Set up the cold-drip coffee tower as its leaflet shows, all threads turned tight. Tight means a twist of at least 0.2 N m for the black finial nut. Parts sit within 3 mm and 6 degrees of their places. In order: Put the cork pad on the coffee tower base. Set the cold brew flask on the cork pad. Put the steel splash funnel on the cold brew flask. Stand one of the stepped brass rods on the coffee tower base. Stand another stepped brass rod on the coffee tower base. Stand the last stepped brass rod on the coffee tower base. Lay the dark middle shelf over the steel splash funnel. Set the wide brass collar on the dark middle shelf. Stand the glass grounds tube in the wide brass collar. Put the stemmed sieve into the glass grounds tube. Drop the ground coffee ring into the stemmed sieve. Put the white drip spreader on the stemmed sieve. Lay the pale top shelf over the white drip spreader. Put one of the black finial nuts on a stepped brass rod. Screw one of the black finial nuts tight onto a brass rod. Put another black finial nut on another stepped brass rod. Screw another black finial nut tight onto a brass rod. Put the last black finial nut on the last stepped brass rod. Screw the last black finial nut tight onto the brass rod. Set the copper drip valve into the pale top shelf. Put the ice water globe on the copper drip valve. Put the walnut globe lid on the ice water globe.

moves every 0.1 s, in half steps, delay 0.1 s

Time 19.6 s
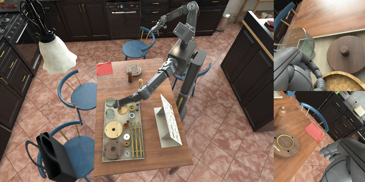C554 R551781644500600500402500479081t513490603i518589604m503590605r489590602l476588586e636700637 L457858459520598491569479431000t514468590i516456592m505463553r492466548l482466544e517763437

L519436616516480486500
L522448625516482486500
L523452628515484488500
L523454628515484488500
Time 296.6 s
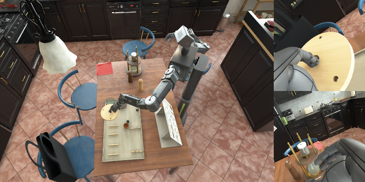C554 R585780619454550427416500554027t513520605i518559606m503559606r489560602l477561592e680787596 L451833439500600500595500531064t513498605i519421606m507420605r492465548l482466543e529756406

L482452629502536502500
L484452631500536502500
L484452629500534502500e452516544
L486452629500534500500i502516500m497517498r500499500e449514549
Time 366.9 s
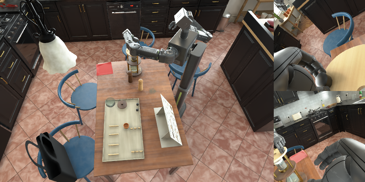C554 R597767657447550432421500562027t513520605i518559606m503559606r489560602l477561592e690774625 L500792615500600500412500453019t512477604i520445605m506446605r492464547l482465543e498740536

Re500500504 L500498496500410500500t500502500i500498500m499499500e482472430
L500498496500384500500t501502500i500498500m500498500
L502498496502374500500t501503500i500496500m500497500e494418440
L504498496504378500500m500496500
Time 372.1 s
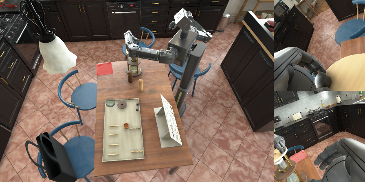C554 R597767657447550432421500562027t513520605i518559606m503559606r489560602l477561592e690774625 L500792615499600499434499425022t511478604i520443606m505444605r492464548l482465543e495738529

L504498498504388500500t500503500m500497500e508400472
L504496498504396498500t500502500m500498499
L504496498504404498500e530390524
L504498496502408498500i500499500m500499500r500501501l500500501e520440522
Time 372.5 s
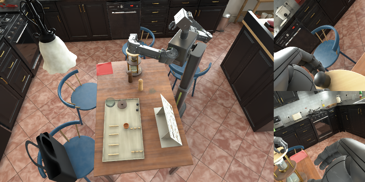C554 R597767657447550432421500562027t513520605i518559606m503559606r489560602l477561592e690774625 L500792615499600499494499400028t511481604i520439606m505441604r492464548l482465543e496722523

L502498498500406500500t501501501r500502503l501502502e508484520
L500498500502398500500r500501502l500502504
L496496500502390502500t501500500i500500499r500500502l500501503
L498496502502384502500r500500502l500500503e518502566
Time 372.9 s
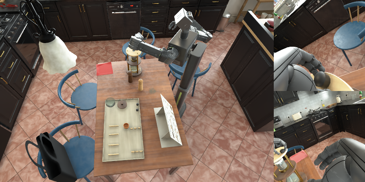C554 R597767657447550432421500562027t513520605i518559606m503559606r489560602l477561592e690774625 L500793615501600499549498413030t512482605i520438606m505440605r492466550l482467546e498715527

L500496502500382504500i500501500l500500503e529494582
L502498500500406504500t500501500m500499500r500500502l501501502e532488578
L502498498500444504500r500500502l501501502
Ll500500501
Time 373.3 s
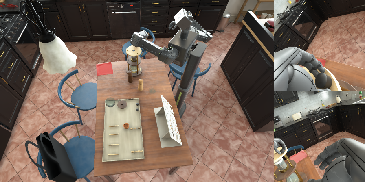C554 R598767657447550432421500562027t513520605i518559606m503559606r489560602l477561592e690774625 L500792616500600500591500458030t512482604i520439606m505440605r492466553l482467549e502715538

L500498494r500500502l500500501
hold
hold
L502498500500494500500r500501501
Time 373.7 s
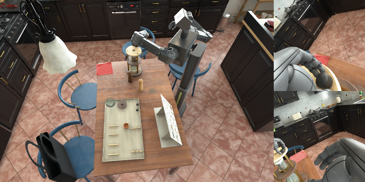C554 R597767657447550432421500562027t513520605i518559606m503559606r489560602l477561592e690774625 L500792615500600500593500464030t512482604i520439606m505439605r492466555l482467550e504714540

L502498502500482500500
L500498502500480500500
hold
hold
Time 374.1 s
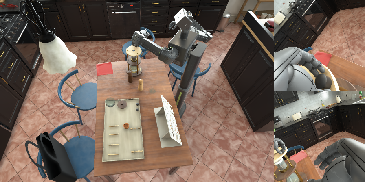C554 R598767657446550432421500562027t513520605i518559606m503559606r489560602l477561592e690774625 L500792616500600500596500472030t512482604i520439606m505439605r492466555l482467550e504715542

L500498496500498500500
hold
L502498496t501500500i500502499
Lt501494500i500507499m500505500
Lt500490500i500506500m500510500
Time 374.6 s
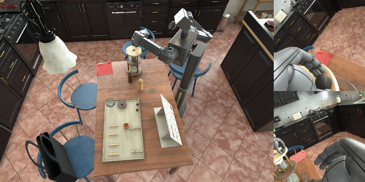C554 R597767657447550432421500562027t513520605i518559606m503559606r489560602l477561592e690774625 L500792616500600500596500473030t512482604i520441605m505439605r492466556l482467550e505715543

Lt500495500
Lt500501500i500504500m500502500
Lt501494498i499502499m500502499
Lt501484495i499506498m500505497r500500498l500499498
Lt502475492i498509497m500510496l501500498
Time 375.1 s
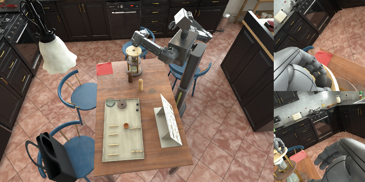C554 R597767657447550432421500562027t513520605i518559606m503559606r489560602l477561592e690774625 L500792616500600500596500473021t513479605i520446605m505445605r492466556l482467550e505715543

Lt501483495i499507498m500507497r500500497
L500498496500510500500m500508497l501500498
L500498496500524500500r500500498
L500498496500536500500r500500498l500500498
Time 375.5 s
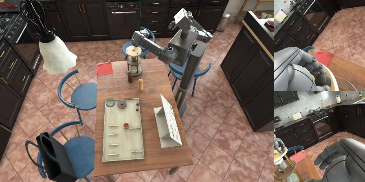C554 R597767657447550432421500562027t513520605i518559606m503559606r489560602l477561592e690774625 L500792616500600500596500472018t513476604i520446605m505445605r492467553l483467548e504715543

L502498496500542500500e490494472
L502498496500544500500r500500498l500500498
L502498496502544500500
L500498498502536500500t498484495r500500498l500499498
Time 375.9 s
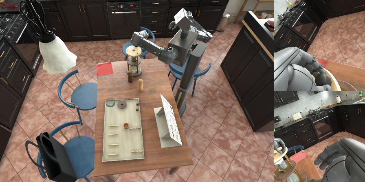C554 R597767657447550432421500562027t513520605i518559606m503559606r489560602l477561592e690774625 L500792616499600499587500451018t514476604i520446605m505445605r492467551l482467546e503714538

Lt498483495i499508498m500508497r500499498
Lt498484495i499507498
Ll500499499
Lt498481493i499509497m500509496r499499499
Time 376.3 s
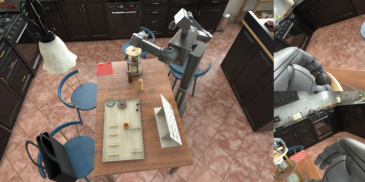C554 R597767657447550432421500562027t513520605i518559606m503559606r489560602l477561592e690774625 L500792616499600500578501438017t515476604i520446605m505445605r492466548l482466544e501714535

Lt498480493m500510496
Lt499490497i499504499m500505498
Lt500501500i500499500m499500500r501501501l500501500
L502500496500498498500t500501500m500499500
L502500496500494498500t500501500i500498500m500498500
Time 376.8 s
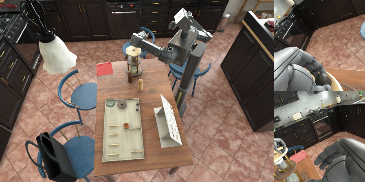C554 R597767657447550432421500562027t513520605i518559606m503559606r489560602l477561592e690774625 L500792616499600500578501438019t515477604i520446605m505445605r492465548l482465543e501714535

L500500496500486500500t500501500i500497500m500497500
L500498498500478500500t500503500i500496500m500496500
L500498498500474500500t500504500i500496500
L502498498500476500500e510496522
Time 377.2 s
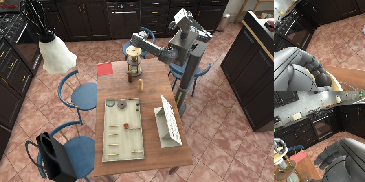C554 R597767657447550432421500562027t513520605i518559606m503559606r489560602l477561592e690774625 L500792616500600500582500443024t515479604i520443605m505442605r493466549l482466543e501715536

L502498498500484500500t499502500i500498500r500500501l500500501
L500498496r499500503l500501504
L500498496500496500500t498500500r499501503
L500500496r499499504
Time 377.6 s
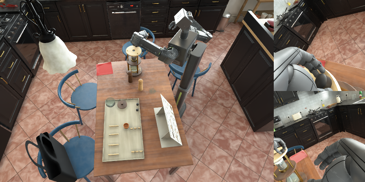C554 R597767657447550432421500562027t513520605i518559606m503559606r489560602l477561592e690774625 L500792616500600500588500453029t514482604i520440605m505440605r492466550l482467544e503714538

Lm500499500r500499503
Lr500499503l501500501
Ll501500501
Ll501500501
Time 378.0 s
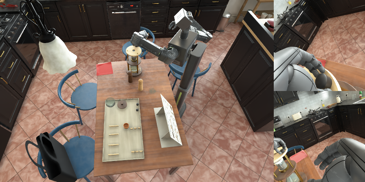C554 R597767657447550432421500562027t513520605i518559606m503559606r489560602l477561592e690774625 L500792616500600500589500454030t513482604i520440605m505439605r492466554l482467547e503714539

L502498498500502500500r500500501l500500502
L502498498500504500500
hold
Ll500500501
hold
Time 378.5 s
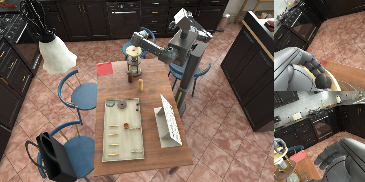C554 R597767657447550432421500562027t513520605i518559606m503559606r489560602l477561592e690774625 L500792616500600500588500452030t513482604i520440605m505439605r492466555l482467550e503714538

hold
Lt500497500i500503500m500503500
Lt500495500i500505500m500509500
Lm500507500
Lt500496500i500505500m500505500
Lt500501500i500505500m500499500
